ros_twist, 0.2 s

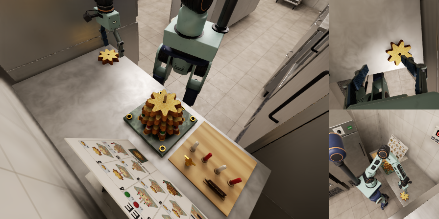R 229 -317 101, 1 1 -100, -31 -95 -1, 110. Base. Camera 781 153 608, -55 -14 -82, -40 91 11

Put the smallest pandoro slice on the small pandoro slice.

twist: {linear: {x: -0.073, y: -0.175, z: -0.064}, angular: {x: 0.00, y: 0.00, z: -0.12}}
gripper: {position: 0.110}
cmd_vel: {linear: {x: 0.000, y: 0.000}, angular: {z: 0.00}}
